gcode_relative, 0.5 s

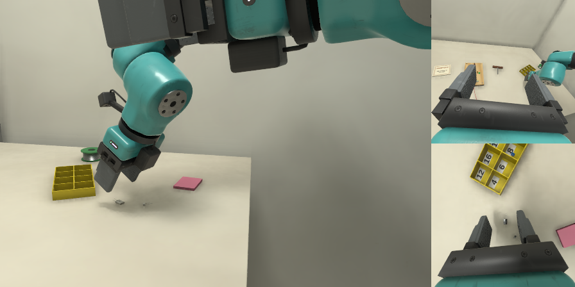R 719 10 54, 50 -11 -86, -21 -98 1, 50. L 507 261 296, 98 -7 -17, -7 -100 4, 94. Camera 374 527 274, 29 -92 -25, -95 -31 3

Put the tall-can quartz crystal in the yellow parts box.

T1 G91 G1 X3.9 Y-0.4 Z-15.1 A0.0 B0.0 C-4.2 S22.8
